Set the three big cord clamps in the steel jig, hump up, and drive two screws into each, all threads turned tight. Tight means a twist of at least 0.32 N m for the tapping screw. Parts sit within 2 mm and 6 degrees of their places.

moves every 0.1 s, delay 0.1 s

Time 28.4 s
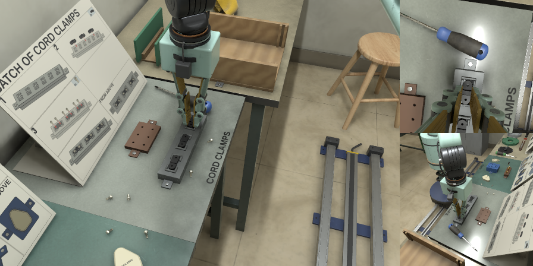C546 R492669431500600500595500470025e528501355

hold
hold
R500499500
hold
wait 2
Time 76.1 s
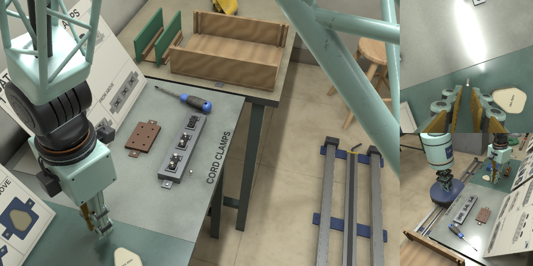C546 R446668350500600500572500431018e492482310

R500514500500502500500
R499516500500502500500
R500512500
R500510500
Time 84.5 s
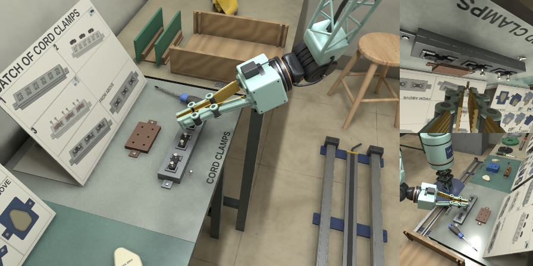C546 R492660424407531478522494403009e575533383

R512515519504500512500
R505511508502501506500
R501505501
hold
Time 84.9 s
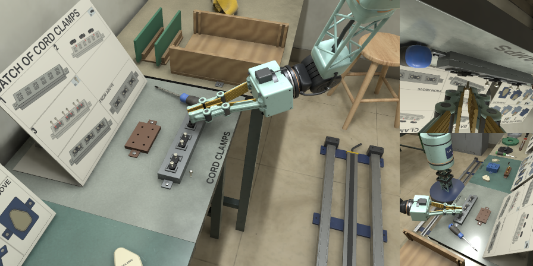C546 R496664430405521478523501403009e579545387

R499501498500501500500
R500501499
R499504501501500500500
R499507502502500500500
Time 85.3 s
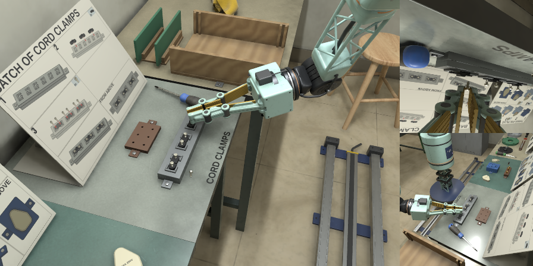C546 R496665430405521479522501402009e579546387

R499507501
R500505500
R500504500
R500503500
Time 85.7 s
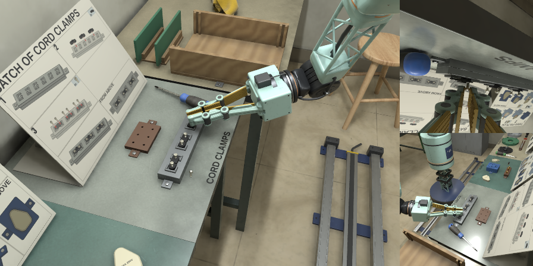C546 R495667430405522479522502403009e579547387

hold
hold
R500501500500500500509
hold
hold
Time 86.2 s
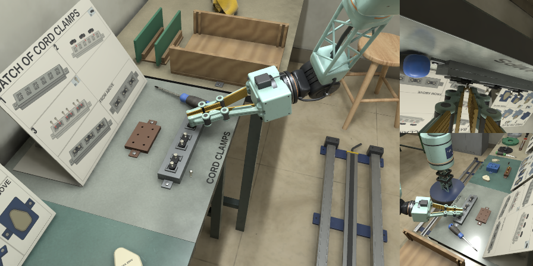C546 R495668430405521479522502402009e579548387

hold
hold
hold
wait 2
R500495500500500500508
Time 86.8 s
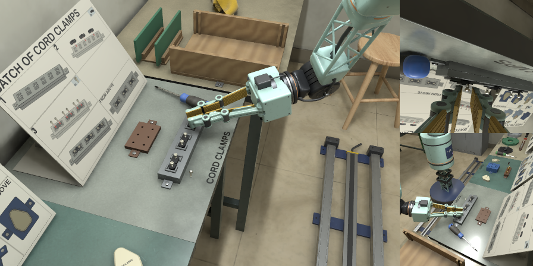C546 R495668430405521479522502402018e579548387

R500490499499500499500
R500488494496501494500
R501489488492503488500
R501490483490504482500
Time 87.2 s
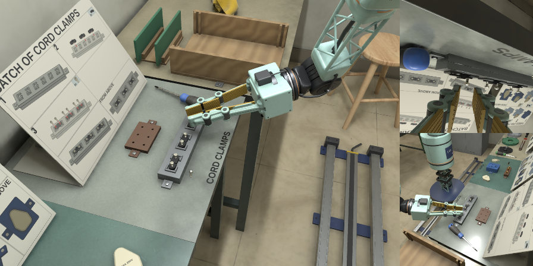C546 R495664428406526480520497402026e578538385

R502493481490505479500
R501496481492505477500
R501497482494504477500
R499498482495504477500
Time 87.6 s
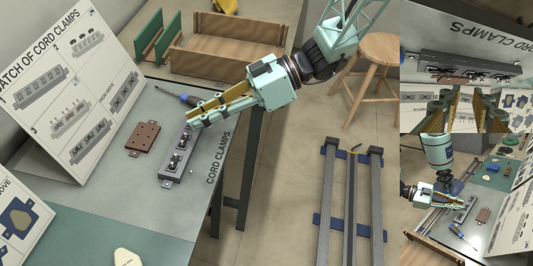C546 R496662421413546483509480402026e574520377

R499499483497504477500
R499499483499503477500
R499500483500503477500
R499500484501503477500
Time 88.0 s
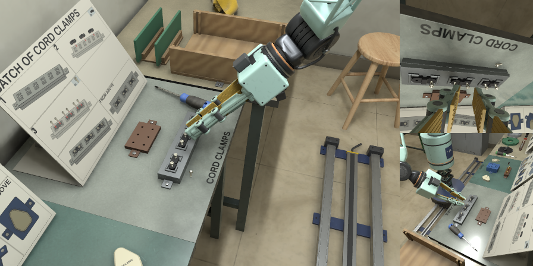C546 R496661412433573486493475404026e561497362

R498501484502502478500
R498502483503501478500
R498503482504500478500
R497503482505498479500
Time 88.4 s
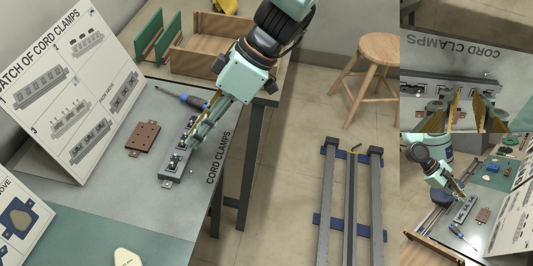C546 R495662405457590491482481403026e548485350

R497504483505497480500
R498506483505497480500
R498508482505497481500
R497508484504497484500
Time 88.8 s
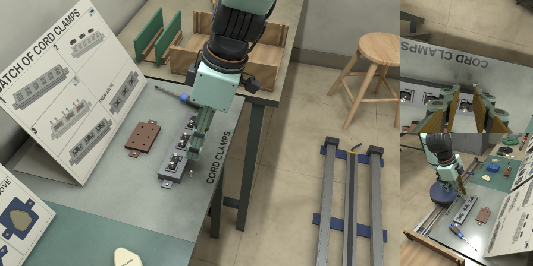C546 R495664397483599496481493402026e533481341

R498510487503498487500
R500511492502499490500
R500507496
hold
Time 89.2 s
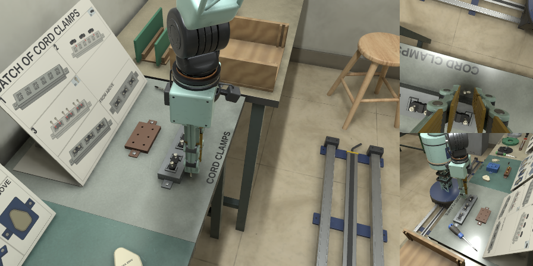C546 R494668392499600500483500401026e525483338

hold
hold
hold
R500507500
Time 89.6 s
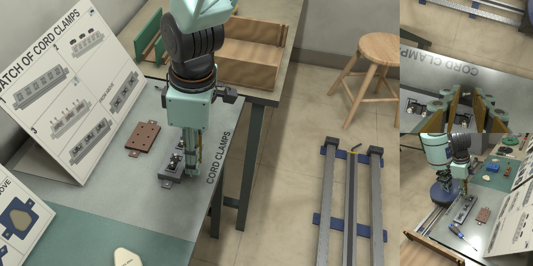C546 R494668392500600500483500401026e525483338

R500514499
R500516500
R500512500
R500509500
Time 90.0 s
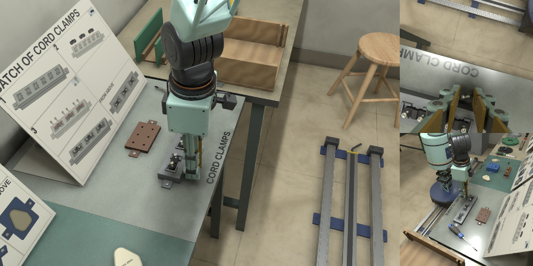C546 R494673392500600500483500401026e523487341

R500508500
hold
hold
R500501500500500500490
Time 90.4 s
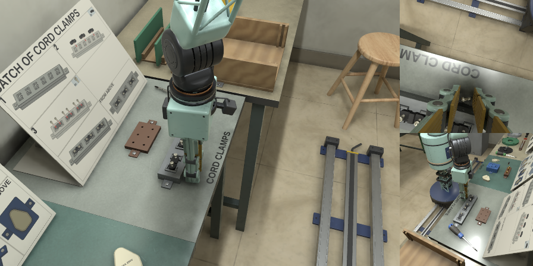C546 R494675392500600500483500401026e523488342

R500501500500500500490
R500501500500500500490
hold
R500501500500500500492
R500501500500500500492
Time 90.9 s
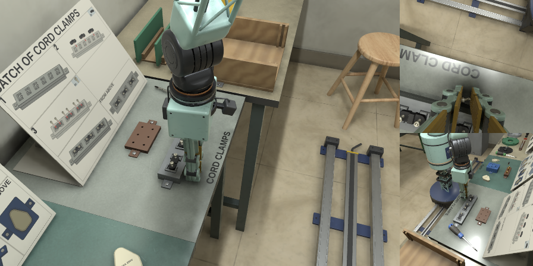C546 R494676392500600500483500401016e523488342

R500501500500500500492
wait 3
R500499500
R502498500
R506497498
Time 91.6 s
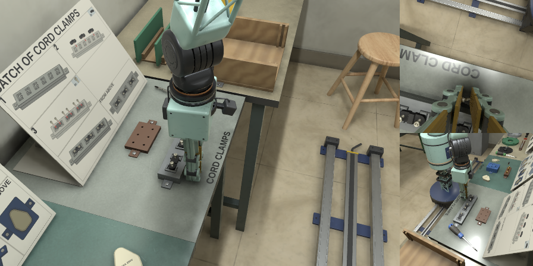C546 R494675392500600500483500401015e523488342

R510498497
R512500496
R512502496
R508502498
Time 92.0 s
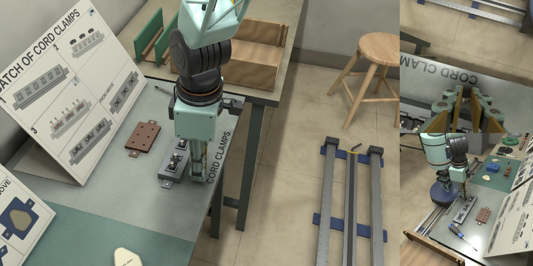C546 R498675391500600500483500401015e526486342

R503502500
hold
hold
hold
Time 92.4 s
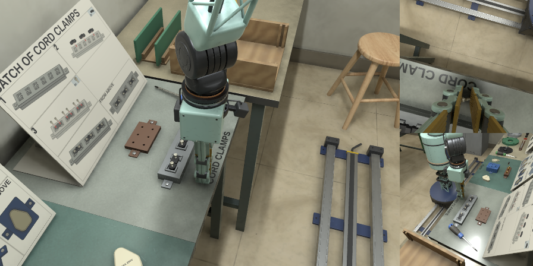C546 R500675390500600500483500401015e526486342

R500501500500500500510
hold
hold
R500501500
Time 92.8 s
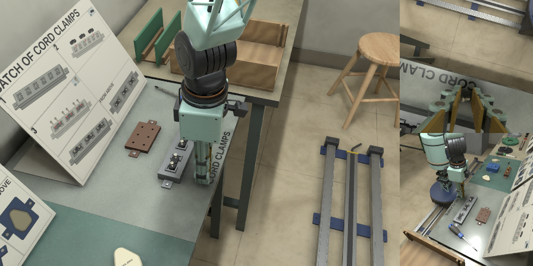C546 R500675390500600500483500401026e526486342

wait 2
R500496500500500500492
R500492500500498500500
R500491500500487500500
R500493501500474500500
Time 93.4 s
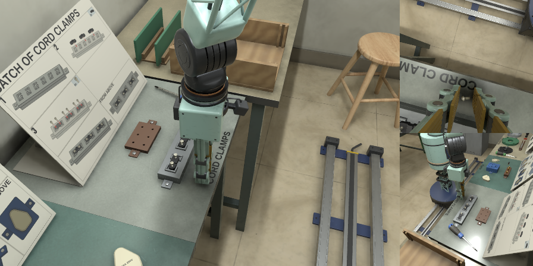C546 R500673390500600500487500401026e527484340

R500495501500466500500
R499496501500461500500
R499497501500460500500
R499497501500460500500
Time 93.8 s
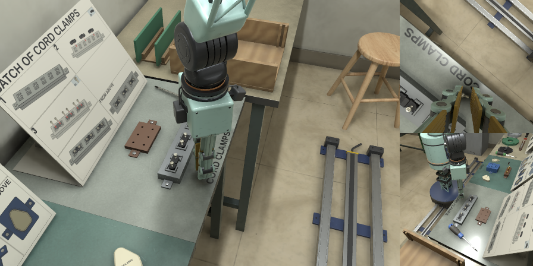C546 R499671391500600500540500409018e527483340

R500498502500459500500
R500498502500459499500
R500498501500460499500
R499498501500460500500
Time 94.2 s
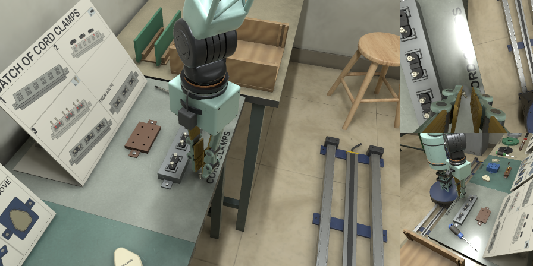C546 R500670391500600500582500443018e527483339

R499498502500459500500
R500498502500459500500
R500498501500460500500
R500498501500461500500
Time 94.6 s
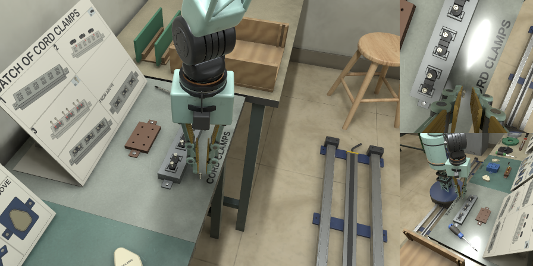C546 R499669392500600500600500510018e527483339

R499498501500461500500
R499499502500461500500
R499499502500460500500
R500499501500460500500
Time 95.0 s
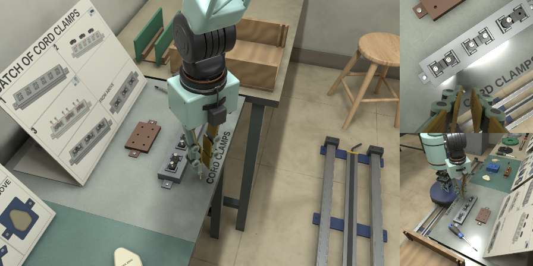C546 R499668393500600500581500559018e528482339

R500498501500461500500
R499499502500461500500
R499499502500461500500
R500499501500461500500
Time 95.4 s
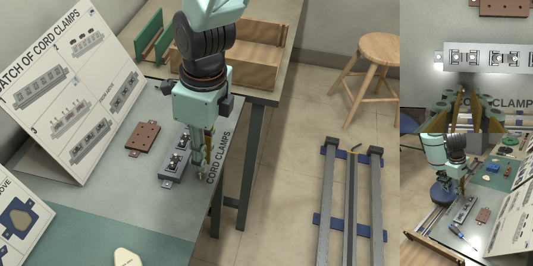C546 R499668393500600500532500595018e528482339

R500499501501461500500
R499499501501462500500
R499499501500461500500
R499499502500460500500
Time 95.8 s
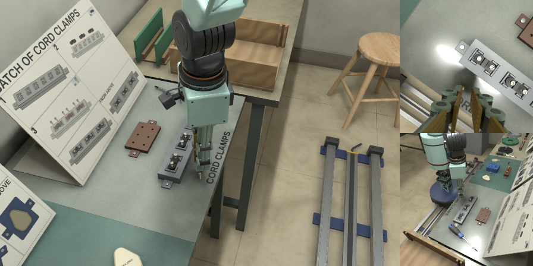C546 R498667394500600500466499594018e528482339

R500500502500460500500
R500500501500461500500
R500500501500461500500
R499500501500460500500
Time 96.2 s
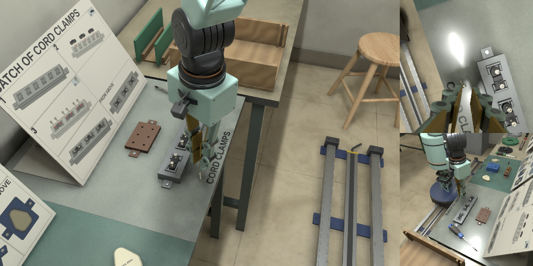C546 R498667394500600500418500558018e528482339

R499501501500461500500
R500502501500468500500
R500503501500477500500
R500502500500487500500
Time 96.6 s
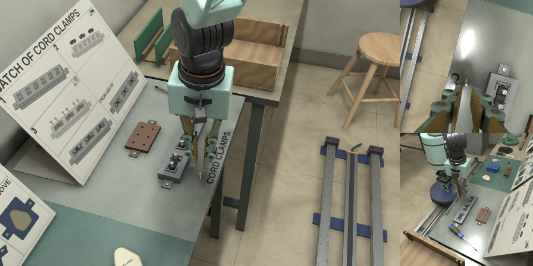C546 R498668395500600500401500512018e528483340

hold
hold
hold
R500507501
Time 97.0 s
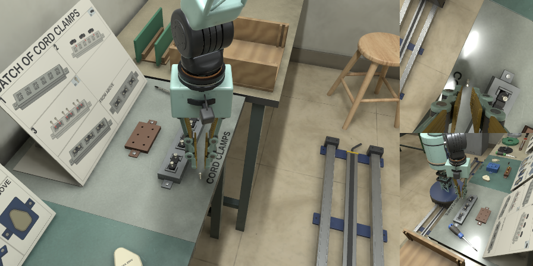C546 R498668395500600500400500500018e528483340

R500513501
R499516500
R500513500501500500500
R500510500
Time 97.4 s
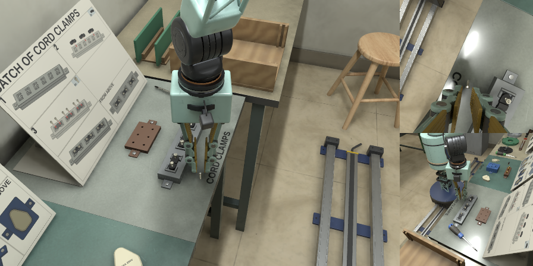C546 R498673395500600500400500501018e526487343

R500507500
R500503500
hold
hold
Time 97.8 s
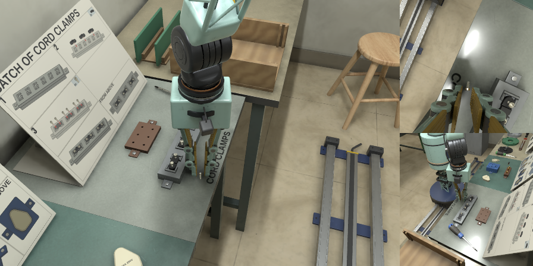C546 R498675395500600500400500501018e525488343

R500501500500500500491
R500501500500500500491
R500501500500500500491
R500501500500500500490
hold
